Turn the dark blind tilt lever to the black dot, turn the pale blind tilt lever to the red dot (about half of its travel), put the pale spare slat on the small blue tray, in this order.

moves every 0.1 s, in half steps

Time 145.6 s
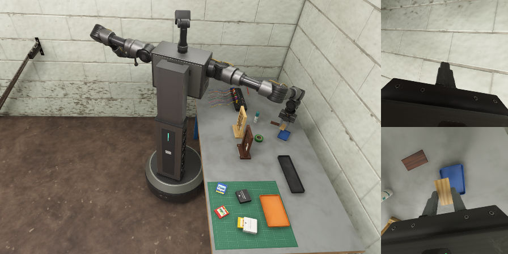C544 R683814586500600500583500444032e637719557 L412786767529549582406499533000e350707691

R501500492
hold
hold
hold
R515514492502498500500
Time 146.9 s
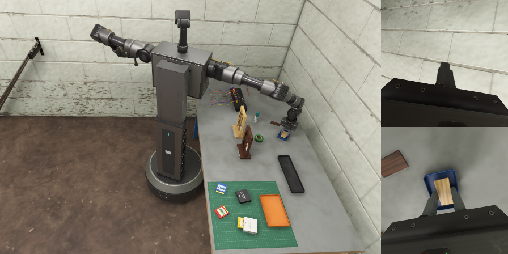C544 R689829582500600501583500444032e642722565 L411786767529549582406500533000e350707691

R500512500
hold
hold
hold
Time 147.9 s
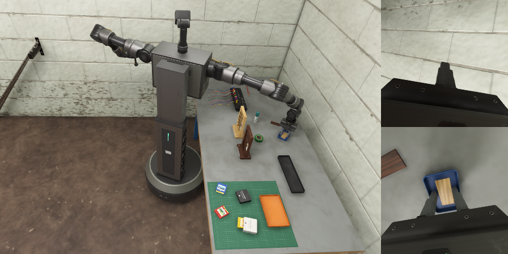C544 R689831582500600500583500444038e642723565 L411786767529549582406500533000e350707691

hold
R500498500
R500484500
R500466500
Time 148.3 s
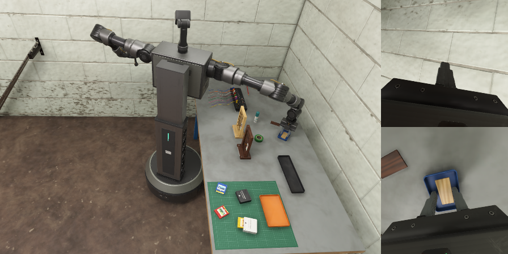C544 R689829582500600501583500444038e642723564 L412786767529549582406499533000e350707691

R498438500
R492416501
R478404503
R469406507
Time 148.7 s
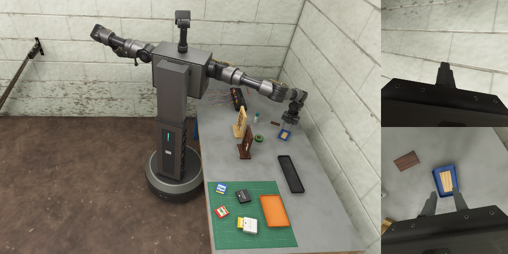C544 R687812582501600501583500444038e638718558 L412786767529549582406499533000e350707691

R467422507e475460469
R473442506e486458486
R482470505
R494488503
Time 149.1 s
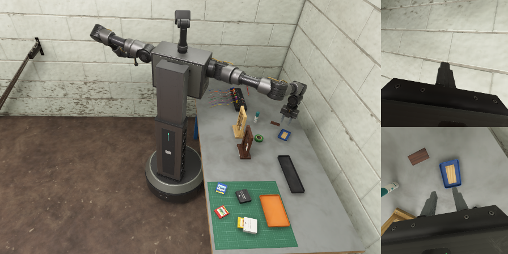C544 R682802584501600501583500444038e634711553 L411786767529549582406500533000e350707691

hold
hold
hold
hold
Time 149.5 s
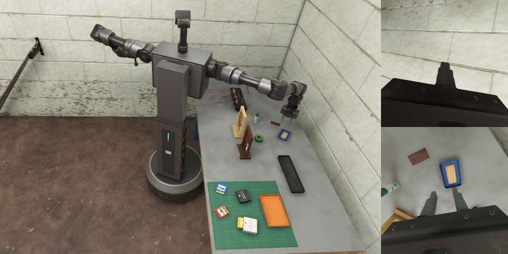C544 R682802583500600501583500444038e634711553 L412786767529549582406499533000e350707691

hold
hold
hold
hold
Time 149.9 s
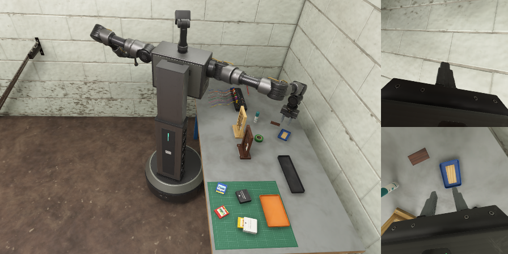C544 R682802584500600501583500444038e634711553 L412786767529549582406499533000e350707691

hold
hold
hold
hold
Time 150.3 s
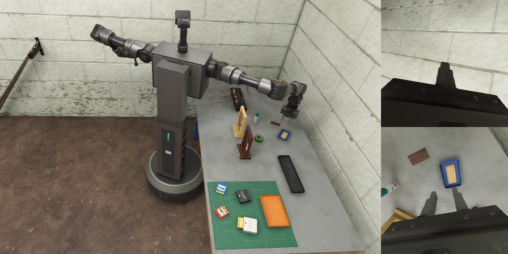C544 R682802583500600501583500444038e634711553 L412786767529549582406499533000e350707691

done
